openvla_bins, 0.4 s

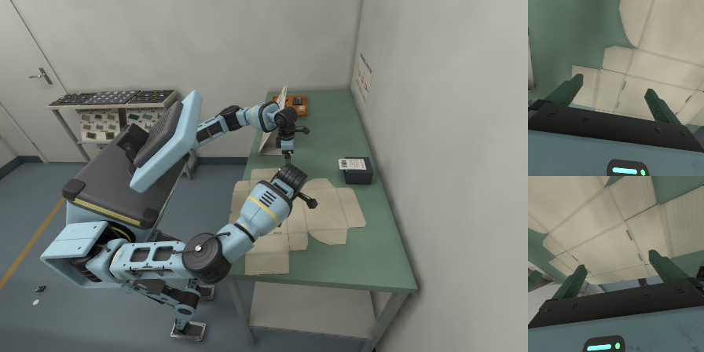R 64 118 884, -8 53 84, -27 80 -53, 110. L 103 -68 1097, 8 76 64, 0 65 -76, 110. Base. Camera 802, -8 -76 -64

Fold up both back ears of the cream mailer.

144 140 114 96 122 91 255 128 128 128 128 128 128 255 128 128 128
